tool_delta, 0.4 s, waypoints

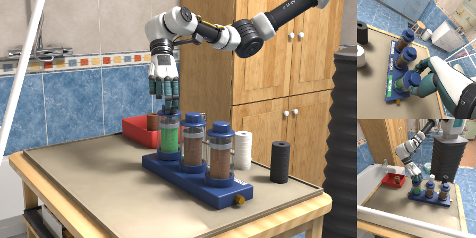R -23 254 1109, 0 100 1, 11 1 -99, 43, tips 15 17 125, 24 75 126, 6 76 126, -10 40 66, -21 39 60. Base. Camera 1244, 0 25 97, 100 0 0

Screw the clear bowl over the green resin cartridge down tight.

R498502500499500438476t500509500i499492500m500493500r500500500l500500500 B500500500
